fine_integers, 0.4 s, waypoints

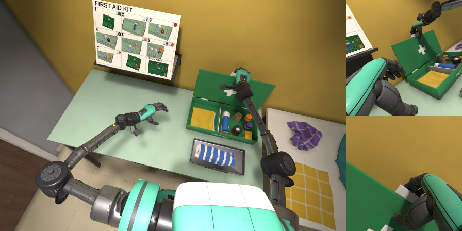R 803 -87 274, 55 1 -84, 84 0 55, 43, tips 15 18 124, 21 76 125, 4 76 125, -13 77 121, -28 78 109. L 490 265 194, 29 -58 -77, -75 36 -55, 73, tips 15 -2 125, 21 -90 125, 4 -90 125, -13 -92 122, -28 -92 108. Base. Camera 60 136 1019, 48 7 -87, 24 -97 5
80302,-8692,27362,18905,19023,5737,4349,1506,1766,12408,2098,7618,12524,424,7611,12520,-1272,7714,12146,-2775,7849,10894,48954,26470,19372,14033,-25673,10656,7293,1486,-249,12456,2115,-9041,12514,364,-9043,12527,-1263,-9158,12197,-2770,-9202,10823,0,0,0

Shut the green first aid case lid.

79231,-8711,27580,18913,19023,5734,4400,1536,1698,12405,2095,7708,12528,425,7639,12526,-1274,7694,12143,-2671,7850,10993,48947,26474,19377,14035,-25675,10656,7285,1492,-258,12458,2112,-9059,12513,367,-9062,12528,-1260,-9177,12196,-2782,-9314,10813,23,-25,0
